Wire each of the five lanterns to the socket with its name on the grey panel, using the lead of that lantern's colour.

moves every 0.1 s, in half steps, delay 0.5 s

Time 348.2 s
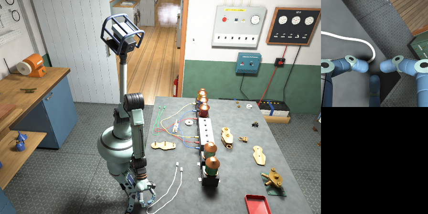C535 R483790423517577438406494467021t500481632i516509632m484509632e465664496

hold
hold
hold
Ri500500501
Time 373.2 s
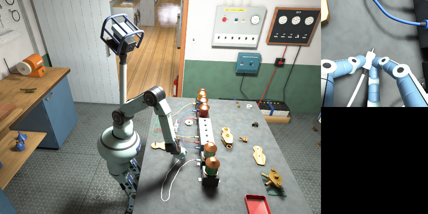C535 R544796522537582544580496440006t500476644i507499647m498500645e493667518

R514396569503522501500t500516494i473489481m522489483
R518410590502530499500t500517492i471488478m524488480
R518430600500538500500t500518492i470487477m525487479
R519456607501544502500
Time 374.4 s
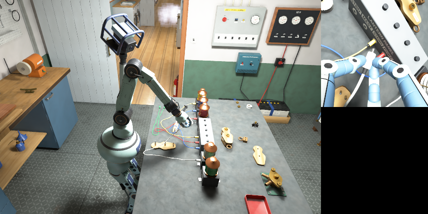C535 R553755560556581516535495406007t500476645i507500648m497501646e460640554

R502504504499502498500t500512495
R500504504
R500504504501502497500e504500503
R497506504502504499500
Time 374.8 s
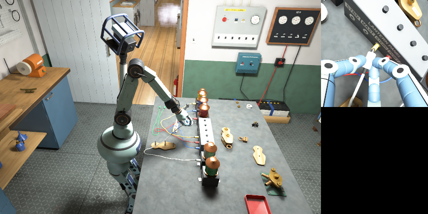C535 R554757567557582509522495403007t500476645i507500648m497501646e463641556

R503502501t500513495i475490483m520490485
R504518503499504503500t500512495i477491484m519490486
R498504505
R497502508498504496500
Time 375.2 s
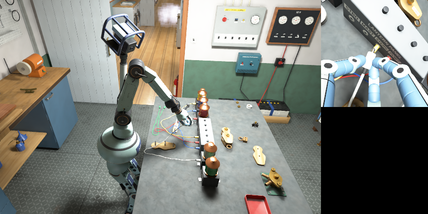C535 R555759567557582508521495402007t500476645i507500648m497501646e463642557

R502504508498506496500e505504506
R500508513497510499500t500513495i475490483m520490485
R506520513497514499500
R506570526496528506500
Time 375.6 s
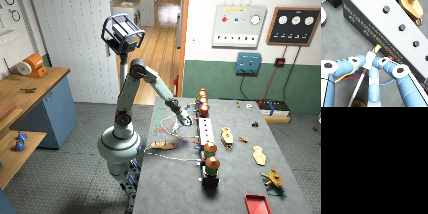C535 R555759568557582508519496402007t500476645i507500648m497501646e465641557

R502568544496538504500t500512495i477491484m519490486
R500590545496540504500
R512602532497530504500t500514494i474490482m521489484
R524586513500516500500t500512495i476490484m519490486
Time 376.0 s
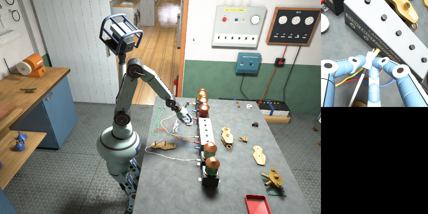C535 R556757571560580508517497401007t500476645i507500648m497501646e463641558

R526566503t500514494i474490482m521489484
R520544499t500516493i472488479m523488481
R513528500t500518492i470487476m525486479
R509514500t500512495i476491484m519490486
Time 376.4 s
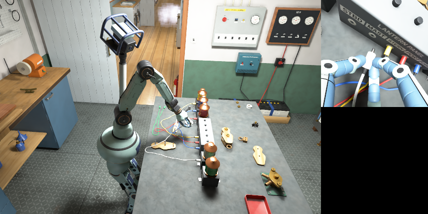C535 R558773578557581492494495400007t500476645i507500648m497501646e478647565

Rm518490487
Ri477491484
hold
hold
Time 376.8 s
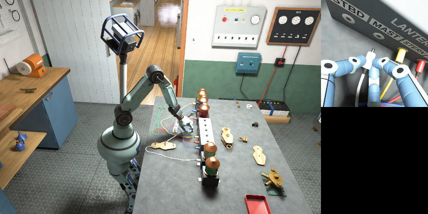C535 R563786579557581489489495401007t500476645i507499648m497501646e492657571

R510500497499502498500i476491484m519490486
R519500497500502496500
R521500498i476490483
R519500497500500496500
R514500497
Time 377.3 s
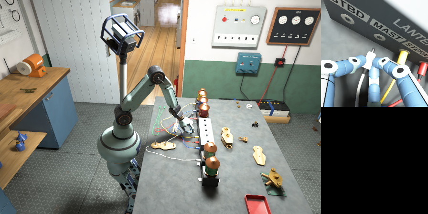C535 R564787579557581490489495401007t500476645i507500648m497501646e494659571

R511500499
R509500500
R509500500
R509500500
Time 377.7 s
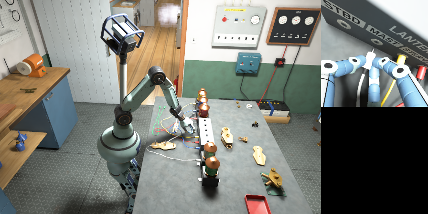C535 R567787578559580489488495401007t500476645i507500648m497501646e495660571

R509498500t500515494i473489481m522488483
R511500499t500517493i471488478m524487480
R513500498t500519491i469486475m527486477
R511500499500502500500
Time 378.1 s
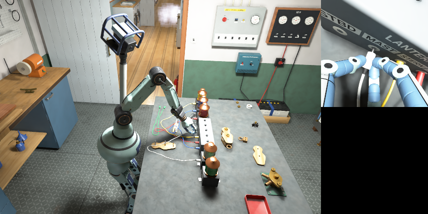C535 R570787578560579489488495401007t500476645i507500648m497501646e496661571

hold
R504502500
R502502499
R500502500
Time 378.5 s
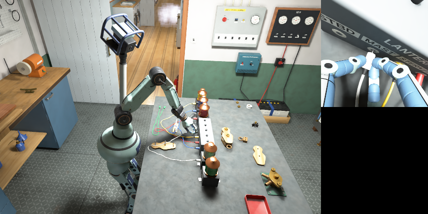C535 R571787578560580489488495401006t500476645i506500648m496501646e496661571

R498500501
hold
Rt500515494i472488479m524487481
Rt500511496i476490484m520489486
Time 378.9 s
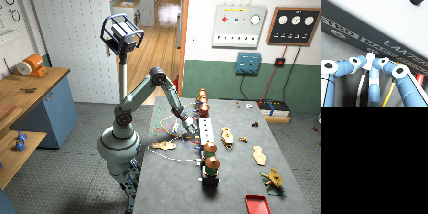C535 R571787578559580489488495401006t500477645i506500648m496501646e497661571

hold
Rm520489485
Rt500495500i493500495m503499496
Rt500492500i504506501m495504501
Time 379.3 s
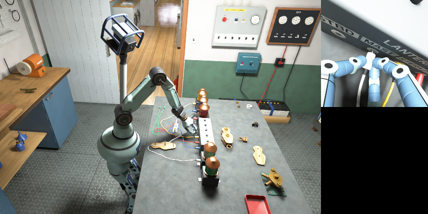C535 R571787578560580489488495401006t500477645i506500648m497501646e496661571

Rt500490499i504506500m495504500
Rt500494499i504506500m495504500
Rt500500501i502503499m497502500
Rt500504501i501501499
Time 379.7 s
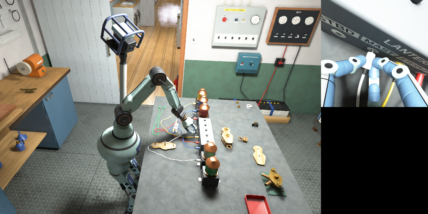C535 R571787578560580489488495401007t500476645i506500648m496501647e496661571

hold
Rt500502501
Rt500500501
hold
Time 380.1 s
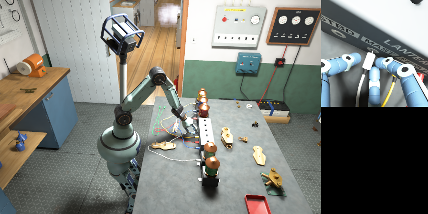C535 R571787578560579489488495401020t500466644i510505648m491505646e496661571

hold
R499502498
R497504499
R498504501
R499502503
hold
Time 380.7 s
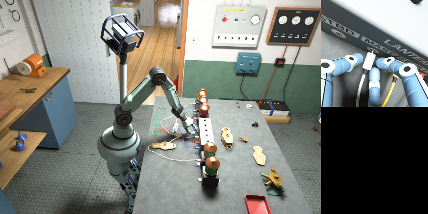C535 R571787578560580489488495401019t500470646i510506647m490506647e496661571

hold
hold
Rt500505500i495497500m505498500
hold
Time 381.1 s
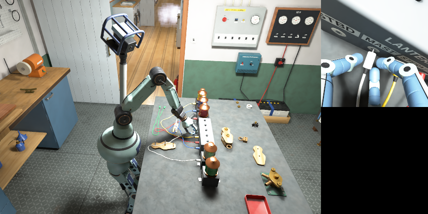C535 R570788578560580489488495401019t500470647i510506647m490506647e497661571

Rt500505500m505497500
Rt500505500i496498499m500499499
Rt500505500
Rt500501499m503498498
Rt500514494i481490487m521488487
Rt500526485i468482470m535480469
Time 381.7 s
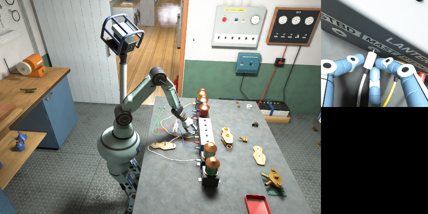C535 R570788578560580489488495401014t500473647i508504647m492505647e497661572

Rt500535477i461478454m541476454
Rt500532480i463480459m538478459
Rt500526486i467482468m533480468
Rt500523489i469483472m530481472
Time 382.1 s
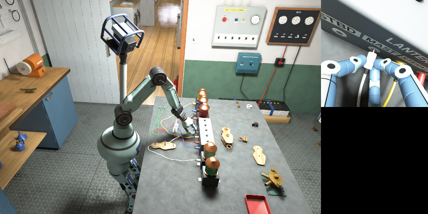C535 R570788578560580489488495401010t500477647i506503647m492505647e497661572

Rt500521489i471484474m529482474
R501500502t500519491i473486477m527483477
R502500504t500517492i475487480m525485480
R504500503t500516493i477488482m524485482
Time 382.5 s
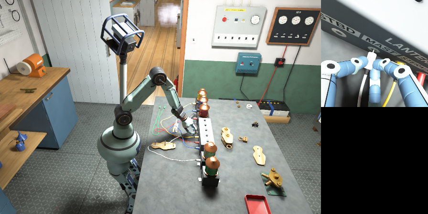C535 R570788578560579489487495401005t500480645i505502646m496504646e497661572

R505500502t500518492i475486480m525484479
R508498503t500519491i474485478m527483477
R510498502t500521489i472484475m529483474
Rt500520490i473485476m529483475
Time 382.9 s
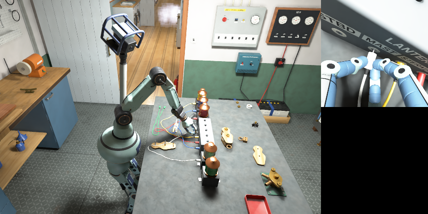C535 R570788578560580489487495401005t500479645i505502646m495504646e497661572

R509500500i474485477m529483476
R507500501m528483476
R503500501
R501500502t500519491i474485478
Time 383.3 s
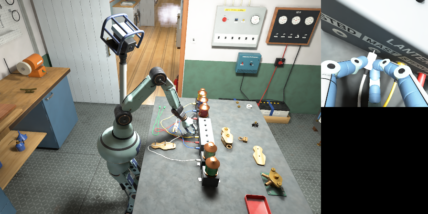C535 R570788579559580489487495401005t500479645i504502646m494504647e497661572

R501500502m528484477
hold
hold
Rt500489500i506504500m495502500
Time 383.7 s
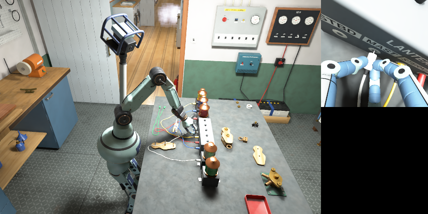C535 R571788579559580489488495401005t500479645i504502646m494504647e497661572

Rt500491499
Rt500492498
Rt500493500
Rt500499501m497501500
Rt500501502m499500500
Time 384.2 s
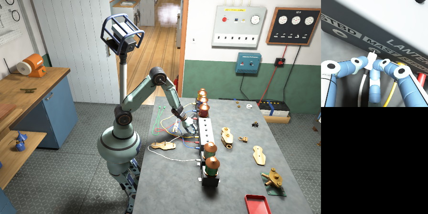C535 R570788579559580489487495401005t500479645i504502646m495504647e497661572

Rt500503501
hold
hold
hold
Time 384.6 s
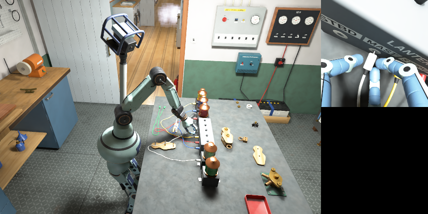C535 R571788579560580489488495401019t500470644i510506646m490506647e497661572

R499502498
R499504498
R499506498m501500500
R500504500t500499501
hold
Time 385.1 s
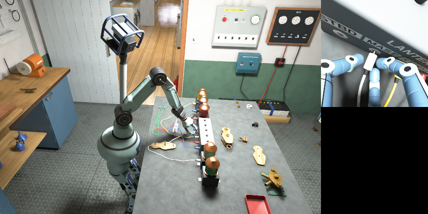C535 R571788579560580489488495401019t500471645i510506646m489506647e497661572

hold
hold
Rt500505500i496498500m505497500
hold
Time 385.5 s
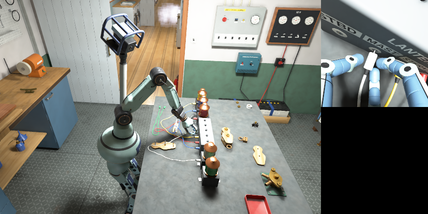C535 R570789578560580489488495401019t500471645i510506646m489506647e497662572

Rt500505500i496498500
Rt500505500i496497500m500499499
Rt500505500i496497500
Rt500501500i499499499m503498498
Rt500513494i483490487m521488486
Rt500526485i469482470m535480469
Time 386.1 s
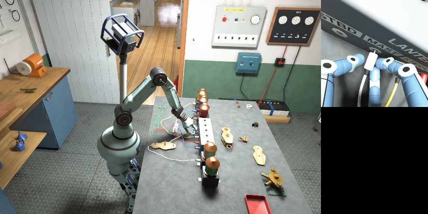C535 R570789579560580489488495401014t500474646i508505647m492505647e497662572

Rt500535476i461478455m540476454
Rt500534478i462479457m539477456
Rt500534477i461478455m539477454
R504500500t500535476i460478453m540477452
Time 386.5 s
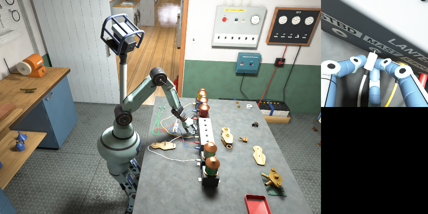C535 R571789579560579489488495401011t500477647i506504648m492505647e497662572

R508500498
R513500498m540476452
R515500499
R519500497t500534477
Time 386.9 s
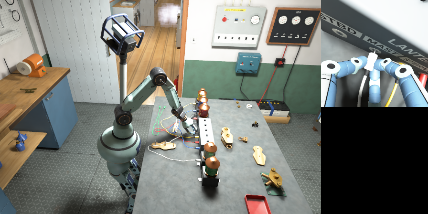C535 R571789579560579489488495401005t500479645i505503645m496503646e497662572

R521500496i461477453
R523500497
R525500497m541476451
hold
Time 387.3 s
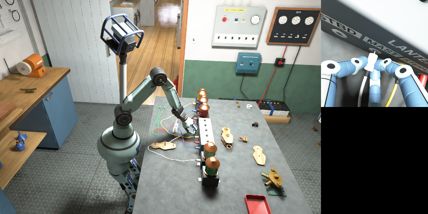C535 R571789579559580489488495401005t500480645i505503645m496503646e498662572

hold
R510502497
R505502497
R501502497
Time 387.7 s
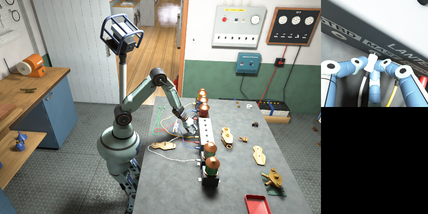C535 R572789579559580489488495401005t500480644i504503645m495503646e498663572

R499502498
R499502498
hold
hold
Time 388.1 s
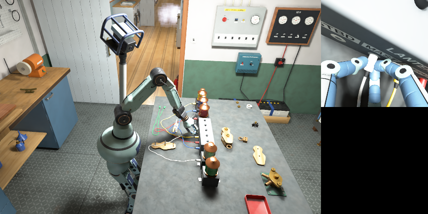C535 R573788579559580489488495401005t500480644i504503645m495503646e498663572

Rt500501497i489493492m514492490
R499500498t500479499i504502502m496502501
Rt500481498
Rt500480498
